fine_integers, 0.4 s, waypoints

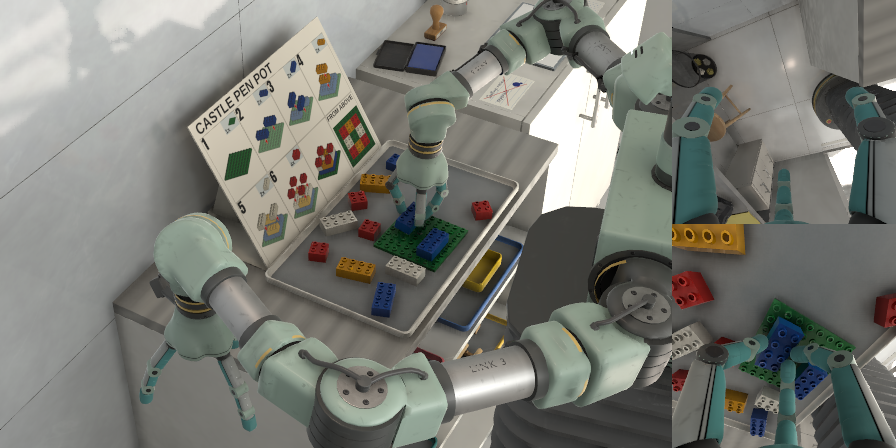R 442 -334 845, 6 0 -100, -97 25 -6, 24, tips 0 -29 147, 8 12 143, -12 12 143. L 552 329 1058, 0 0 -100, 0 -100 0, 142, tips 0 82 147, 71 -41 147, -71 -41 147. Base. Camera 88 1199 2171, 24 -72 -65, -95 -31 0
44181,-33415,84511,-18922,24500,-570,2449,0,-2887,14659,829,1236,14279,-1155,1245,14267,55185,32898,105816,31407,11,-31,14210,0,8200,14657,7109,-4106,14653,-7109,-4104,14653,0,0,0

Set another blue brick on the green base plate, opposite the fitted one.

44253,-33497,84542,-19062,24720,-142,953,0,-1421,14160,447,309,13883,-843,435,13958,55177,32890,105831,31395,9,-38,14210,0,8202,14656,7109,-4106,14652,-7110,-4105,14652,13,13,2
